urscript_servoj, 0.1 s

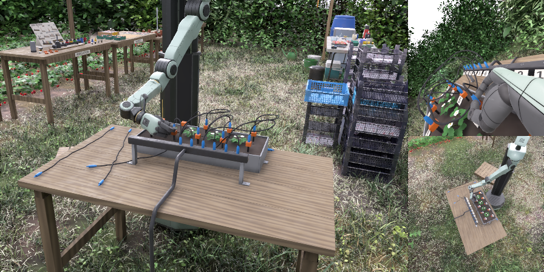R joints 65 39 30 72 -90 -36, 519 -374 892, 33 87 -37, 94 -34 2, 0, tips 25 43 128, 25 67 131, 8 54 76, -13 51 68. Torso joints 685. Base. Camera 1912 -1122 1507, -78 51 -38, 54 84 3
servoj([1.1407, 0.6853, 0.5322, 1.2652, -1.5646, -0.6227])
rq_move(255)
set_thumb([0.025, 0.043, 0.128])
set_index([0.025, 0.067, 0.131])
set_middle([0.008, 0.054, 0.076])
set_ring([-0.013, 0.051, 0.068])
set_torso([0.685])
set_base([0.000, 0.000, 0.0000])

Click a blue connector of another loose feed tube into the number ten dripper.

servoj([1.1423, 0.7112, 0.4468, 1.2588, -1.5461, -0.6706])
set_thumb([0.026, 0.066, 0.114])
set_index([0.030, 0.044, 0.115])
set_middle([0.008, 0.054, 0.077])
set_ring([-0.014, 0.052, 0.068])
set_base([0.000, 0.000, -0.0001])
